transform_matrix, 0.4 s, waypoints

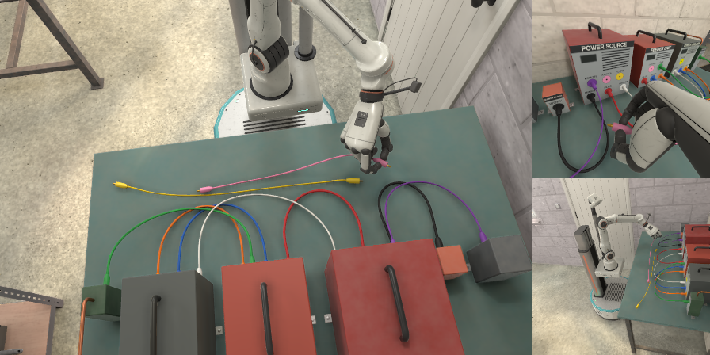R 582 261 957, 37 35 -86, 69 -73 1, 1, tips 24 50 154, 26 81 156, 9 64 89, -14 61 80, -31 59 72. Base. Camera 1034 -56 2021, -40 -1 -92, 13 99 -7
matrix: 0.624 0.686 0.375 0.582 0.592 -0.728 0.347 0.261 0.511 0.006 -0.860 0.957; gripper: 0.001; thumb: 0.024 0.050 0.154; index: 0.026 0.081 0.156; middle: 0.009 0.064 0.089; ring: -0.014 0.061 0.080; little: -0.031 0.059 0.072
base: 0.000 0.000 0.000

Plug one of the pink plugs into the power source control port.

matrix: 0.825 0.251 0.506 0.682 0.219 -0.968 0.124 0.217 0.521 0.009 -0.853 0.943; gripper: 0.000; thumb: 0.025 0.060 0.149; index: 0.028 0.070 0.151; middle: 0.009 0.063 0.090; ring: -0.015 0.060 0.079; little: -0.030 0.059 0.072
